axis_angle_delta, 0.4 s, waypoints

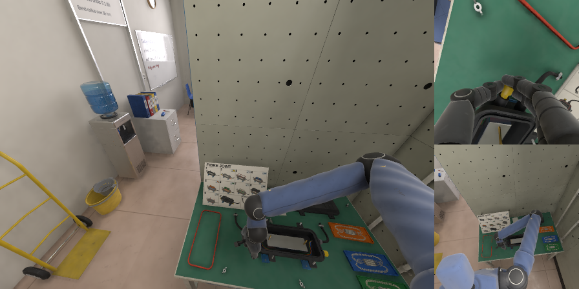R 483 -104 79, 21 -1 -98, 90 39 19, 4, tips 0 -17 175, 15 -1 174, -15 20 178. Base. Camera 144 7 924, 81 12 -57, 14 -99 0

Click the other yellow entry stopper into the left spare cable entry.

position: 0.0 -0.8 0.0; gripper: 0.0; thumb: 0.0 1.4 -0.5; index: 0.0 0.0 0.0; middle: 0.0 -2.2 -1.0
base: 0.0 0.0 0.0
